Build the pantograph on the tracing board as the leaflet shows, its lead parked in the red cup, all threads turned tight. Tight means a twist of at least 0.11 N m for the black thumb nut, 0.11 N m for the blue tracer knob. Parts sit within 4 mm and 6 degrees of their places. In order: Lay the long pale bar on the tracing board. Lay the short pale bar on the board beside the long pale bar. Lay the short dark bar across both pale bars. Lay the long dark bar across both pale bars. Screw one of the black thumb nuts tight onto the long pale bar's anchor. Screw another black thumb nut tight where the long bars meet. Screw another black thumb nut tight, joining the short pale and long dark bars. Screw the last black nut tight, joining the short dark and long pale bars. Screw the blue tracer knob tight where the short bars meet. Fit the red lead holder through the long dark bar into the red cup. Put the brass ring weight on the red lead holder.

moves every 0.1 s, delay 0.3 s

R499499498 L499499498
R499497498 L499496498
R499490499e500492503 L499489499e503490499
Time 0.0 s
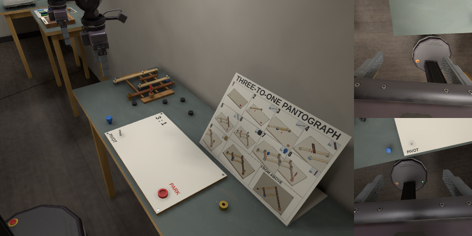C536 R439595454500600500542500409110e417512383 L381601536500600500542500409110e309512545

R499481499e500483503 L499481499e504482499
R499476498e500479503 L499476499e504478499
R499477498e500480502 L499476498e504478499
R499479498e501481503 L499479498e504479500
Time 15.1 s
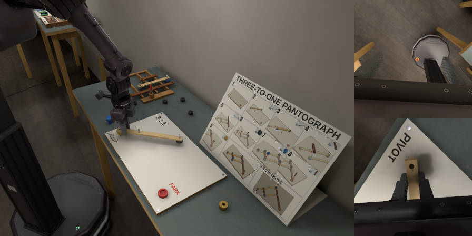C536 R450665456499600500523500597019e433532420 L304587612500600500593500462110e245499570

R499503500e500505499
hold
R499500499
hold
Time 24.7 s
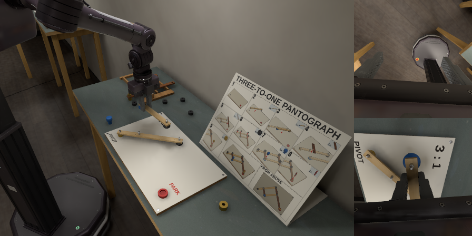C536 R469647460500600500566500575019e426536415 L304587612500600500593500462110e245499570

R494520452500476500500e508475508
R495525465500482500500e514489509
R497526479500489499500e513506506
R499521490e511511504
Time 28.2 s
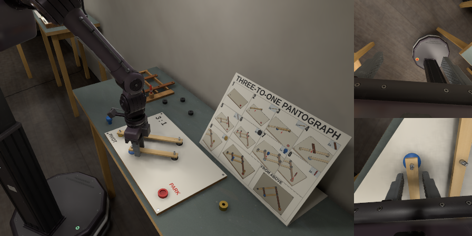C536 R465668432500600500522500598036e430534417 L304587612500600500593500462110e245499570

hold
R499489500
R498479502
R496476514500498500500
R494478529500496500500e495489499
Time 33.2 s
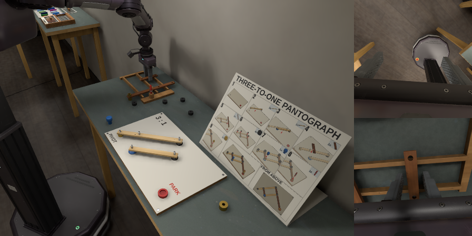C536 R462670574500600499447500585036e455558513 L304587612500600500593500462110e244499570

hold
hold
hold
hold
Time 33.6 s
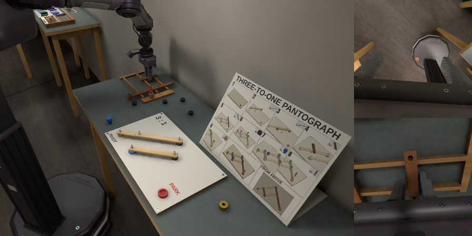C536 R462670574500600499447500585019e455558513 L304587612500600500593500462110e244499570

hold
hold
R500499499
hold
R500499498
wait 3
R500489499
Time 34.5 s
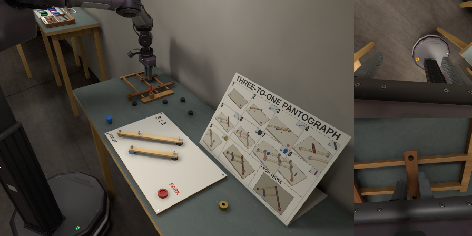C536 R462670574500600499447500585019e455558513 L304587612500600500593500462110e244499570

R500479496
R499475484501498500500
R498478469500495500500
R499483456500493500500
R499488449500492501500
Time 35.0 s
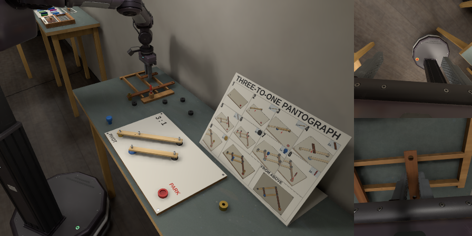C536 R462664573500600500446500584019e459554508 L304588613500600500593500462110e244499570

R499492447500491501500e509487456
R499495447500491500500
R499497447500491500500
R499498446499491500500
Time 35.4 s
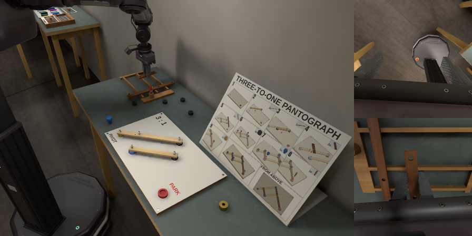C536 R462657553500600500437500578019e464548487 L304587612500600500593500462110e244499570

R498498446499491500500
R498498447500491500500
R499498447500491500500
R499498447500491500500
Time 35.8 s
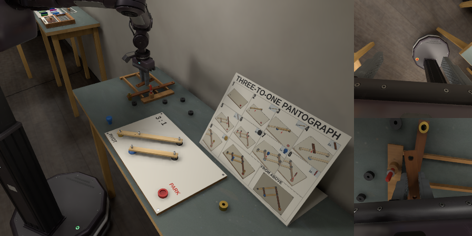C536 R462656527500600500426500567019e463545466 L304587612500600500593500462110e245499570

R499498446500491500500
R499498447500491500500
R499498448500491500500
R499498447499491500500e472488463
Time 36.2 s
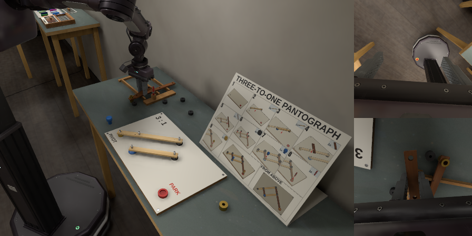C536 R461656504500600500417500556019e456542444 L304587612500600500593500462110e245499570

R498497447499491500500
R498498448500491500500
R498499446500491500500
R498499447500491500500e472484480
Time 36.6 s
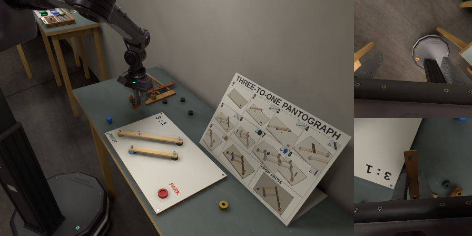C536 R461655484500600500411500546019e443536428 L304587612500600500593500462110e245499570

R499501447500491500500e474486483
R499503449500492500500e479487488
R499506456500493500500
R499509467500494500500
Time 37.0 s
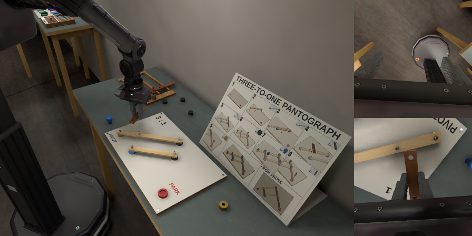C536 R461655461500600500406500533019e431529419 L304588612500600500593500462110e245499570

R499510481
R499510492500498499500
R499508498
R499505499500500500500
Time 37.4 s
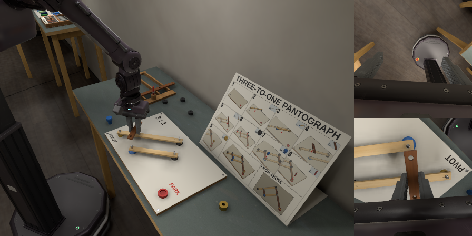C536 R461659443500600500403500524019e428526418 L304587612500600500593500462110e245499570

hold
hold
hold
hold
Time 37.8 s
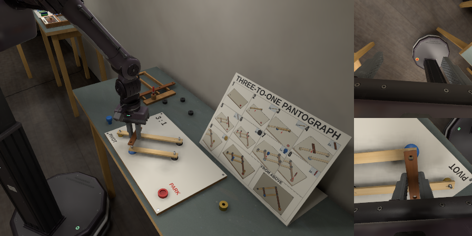C536 R461661443500600500403500523019e430528418 L304587612500600500593500462110e245499570

hold
R498500500
hold
hold
R499499500
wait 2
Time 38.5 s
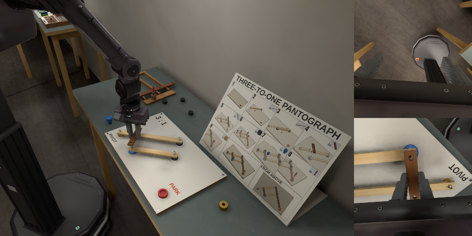C536 R460661443500600500403500523019e430528418 L304587612500600500593500462110e245499570

R500499499
hold
R500501499499500500500
R499503500
R499504500e499505498
R499504499e499505498
R499505499e503503501
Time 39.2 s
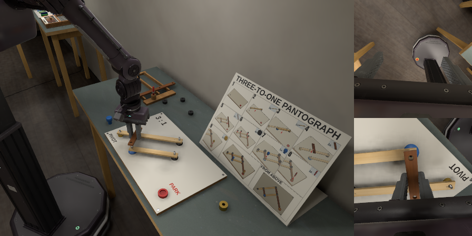C536 R461662443500600499403500523019e431528419 L304587612500600500593500462110e245499570

R499505499
R499504500
R499504500
R499504500
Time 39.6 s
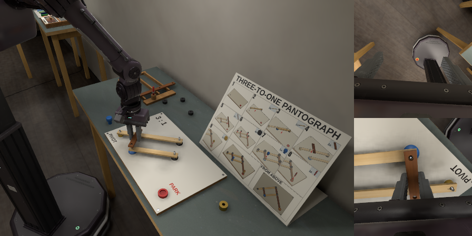C536 R461664443500600499403500523019e431530419 L304587612500600500593500462110e245499571

R499504500
hold
hold
hold
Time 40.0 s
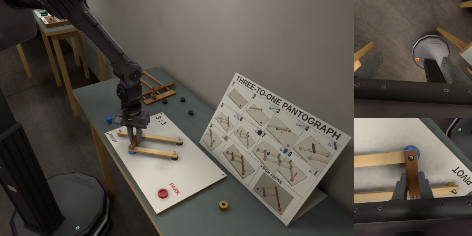C536 R461666443500600499403500523019e433531419 L304587612500600500593500462110e245499571

R499500499500500500517
hold
hold
hold
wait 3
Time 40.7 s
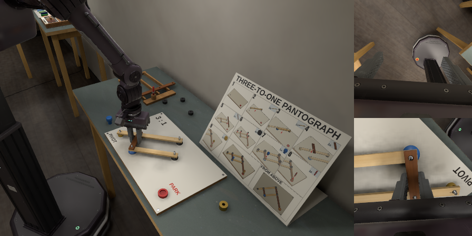C536 R461667443500600499403500523034e433531420 L304587612500600500593500462110e245499571

hold
R499488500
R499478502500502499500
R501476511500512499500e487492493
R504477522501523500500e492501495
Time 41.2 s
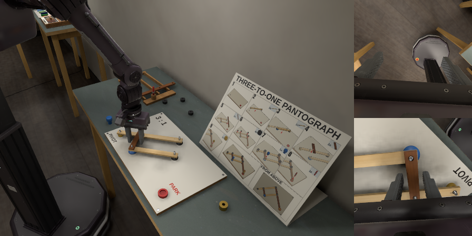C536 R461666443500600499403500523036e432530419 L304587612500600500593500462110e245499571

R506483531501531500500e499509498
R508489536500536500500e506515501
R509493538500538501500e514518506
R509495538500538501500e517519509
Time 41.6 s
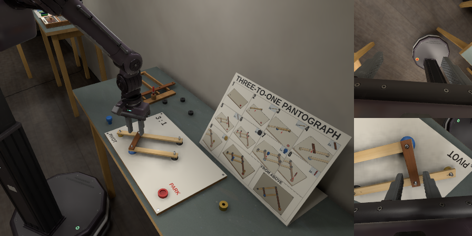C536 R462656449500600499411501546036e428529417 L304587612500600500593500462110e245499571

R509497537500538500500e519519512
R508498537500539499500e520519514
R507498537500539499500e521515516
R507498537500539500500e522514519
